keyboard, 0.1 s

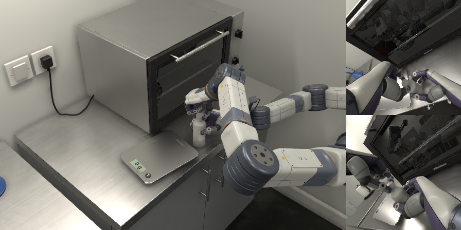R 92 845 985, -75 19 -64, -66 -8 75, 30, tips 25 25 123, 23 71 126, 4 70 125, -12 70 121, -28 66 109. L 90 784 984, 3 100 1, 82 -2 -58, 6, tips 20 -32 124, 15 -63 124, 7 -44 63, -10 -42 56, -22 -41 51. Camera 909, 0 62 78, 100 0 0

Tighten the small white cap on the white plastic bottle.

R> x15 L> e1 x6
